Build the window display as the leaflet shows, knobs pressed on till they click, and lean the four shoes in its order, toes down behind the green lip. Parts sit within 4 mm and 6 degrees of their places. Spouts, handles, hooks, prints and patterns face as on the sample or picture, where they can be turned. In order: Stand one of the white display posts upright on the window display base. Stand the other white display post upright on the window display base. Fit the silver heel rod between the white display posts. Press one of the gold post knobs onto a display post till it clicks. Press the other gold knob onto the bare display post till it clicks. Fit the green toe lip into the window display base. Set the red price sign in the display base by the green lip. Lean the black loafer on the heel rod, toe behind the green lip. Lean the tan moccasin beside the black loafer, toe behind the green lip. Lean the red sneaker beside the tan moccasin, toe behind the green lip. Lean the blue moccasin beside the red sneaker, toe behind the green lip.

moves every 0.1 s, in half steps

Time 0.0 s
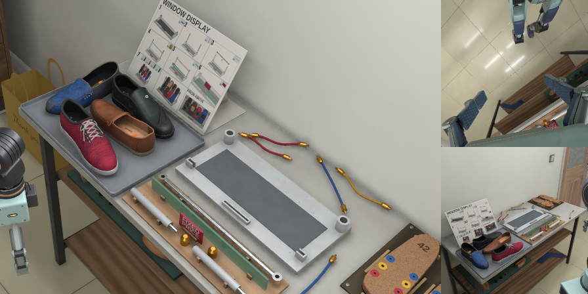C543 R417779458500600500469500595138e340679487

hold
B502499501
B509497505
B517494510
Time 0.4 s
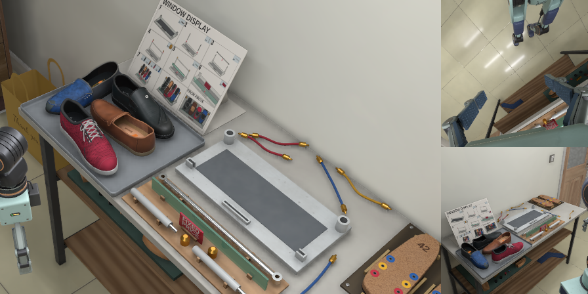C543 R420778459500600500468500595138e342679487

B526490516
B534487520
B541485524
B548484528
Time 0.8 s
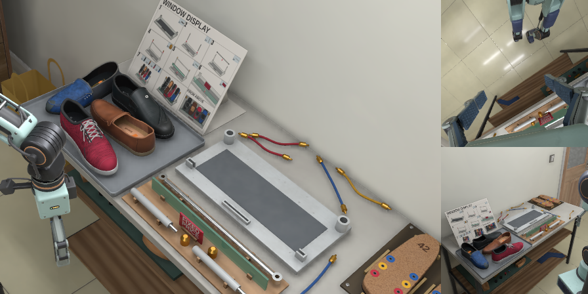C543 R439779465500600500462500592138e357679488

B553482531
B557480534
B561479536
B562479537
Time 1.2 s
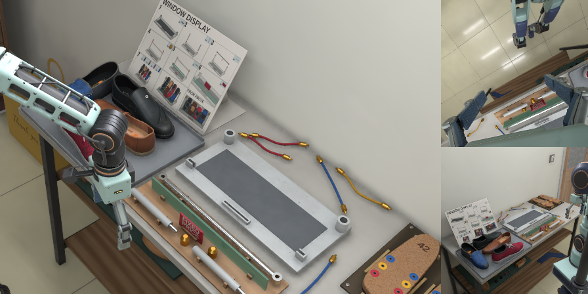C543 R468779479500600500452500588138e383679492

B564478538
B564478537
B564478537
B560479536
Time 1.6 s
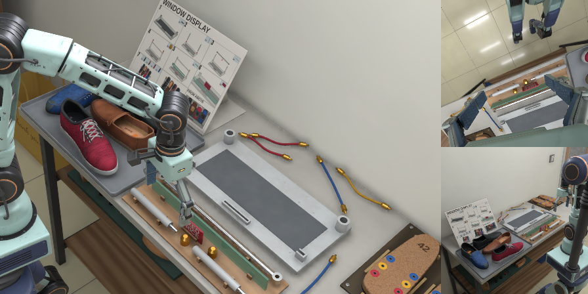C543 R498779497500600500442500582138e412679500

B556481534
B552482531
B547484527
B540486523
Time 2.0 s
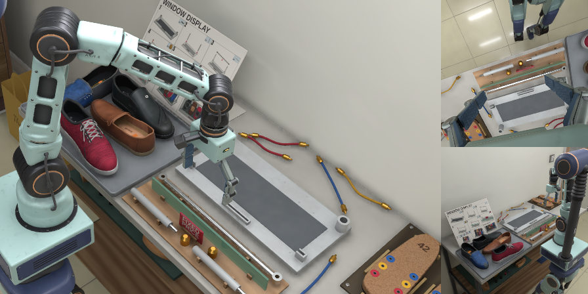C543 R520779513500600500435500576138e435679510

B532488520
B524491515
B517494510
B509497505
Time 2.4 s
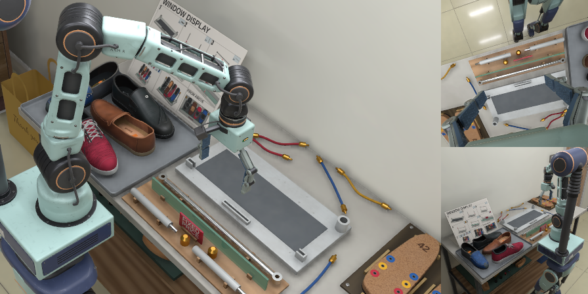C543 R529779521500600500432500573138e447679515

hold
hold
hold
hold
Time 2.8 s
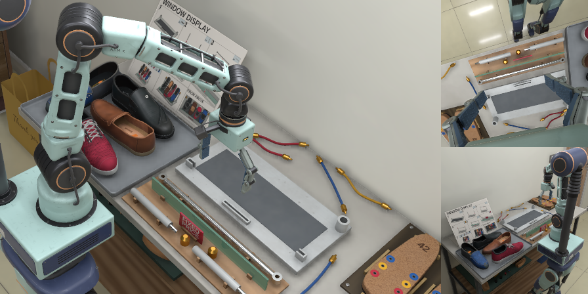C543 R529779521500600500432500573138e447679515

hold
R491506503498508502500
R483514505495516505460
R472524512495528509460
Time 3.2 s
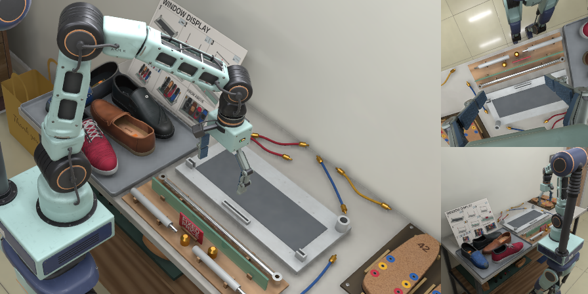C543 R526781522497600498439500579137e447679516

R461534516492540513460
R448542520491548519460
R440550523490556523460
R439552525492560523460
